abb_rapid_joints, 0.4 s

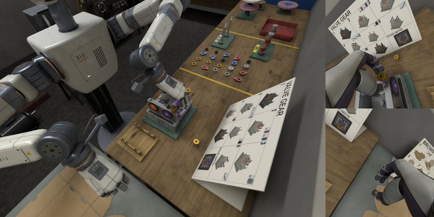R joints 105 65 -98 112 71 -67 49, 563 -284 136, 0 0 -100, 100 5 0, 24, tips 15 27 124, 23 66 126, 7 67 125, -9 40 66, -21 39 59. L joints 118 19 -108 103 77 -82 102, 555 30 165, 0 -1 -100, -95 -30 0, 28, tips 15 -26 125, 23 -68 125, 6 -69 126, -10 -41 65, -21 -39 59. Torso joints 624. Camera 766 -271 657, -40 44 -80, 80 60 -6
T_ROB_R: MoveAbsJ [104.9,64.8,-98.0,112.1,71.0,-67.1,48.9], vmax, fine, tool0;
T_ROB_R: g_MoveTo 24.3;
T_ROB_R: Set_thumb [14.9,27.2,124.0];
T_ROB_R: Set_index [23.5,66.3,125.5];
T_ROB_R: Set_middle [6.5,66.7,125.1];
T_ROB_R: Set_ring [-9.5,40.1,65.9];
T_ROB_R: Set_little [-21.1,38.6,59.3];
T_ROB_L: MoveAbsJ [118.0,18.8,-107.9,102.9,77.3,-82.1,101.8], vmax, fine, tool0;
T_ROB_L: g_MoveTo 27.7;
T_ROB_L: Set_thumb [15.1,-25.6,124.7];
T_ROB_L: Set_index [23.4,-68.0,125.1];
T_ROB_L: Set_middle [6.2,-68.6,125.7];
T_ROB_L: Set_ring [-9.9,-40.6,65.5];
T_ROB_L: Set_little [-21.1,-38.9,59.5];
Set_torso [623.7];

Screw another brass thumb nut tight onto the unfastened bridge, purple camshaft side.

T_ROB_R: MoveAbsJ [105.0,64.7,-97.9,112.1,71.0,-67.2,49.0], vmax, fine, tool0;
T_ROB_R: g_MoveTo 24.4;
T_ROB_R: Set_thumb [15.2,27.5,123.8];
T_ROB_R: Set_index [23.4,66.2,125.5];
T_ROB_R: Set_little [-21.3,39.1,58.6];
T_ROB_L: MoveAbsJ [116.4,5.0,-109.4,84.2,92.6,-104.2,135.4], vmax, fine, tool0;
T_ROB_L: g_MoveTo 17.2;
T_ROB_L: Set_thumb [14.6,-27.6,124.3];
T_ROB_L: Set_index [23.4,-61.2,125.2];
T_ROB_L: Set_middle [6.2,-60.1,125.0];
T_ROB_L: Set_ring [-9.9,-40.6,65.0];
T_ROB_L: Set_little [-20.8,-38.9,59.4];
